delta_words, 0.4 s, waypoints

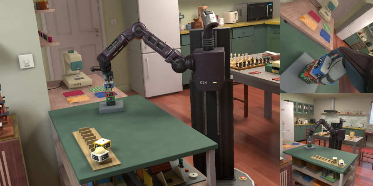R -241 508 2061, 9 100 0, -7 1 100, 30, tips 11 6 105, 18 71 106, 6 28 66, -11 71 103, -17 32 45. Base. Camera 667, -2 27 96, 100 8 0

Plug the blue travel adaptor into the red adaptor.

R right 1 down 10 tipaway 0 close 15t499509500i500496500m500500501r500496500l500499501 B500500500
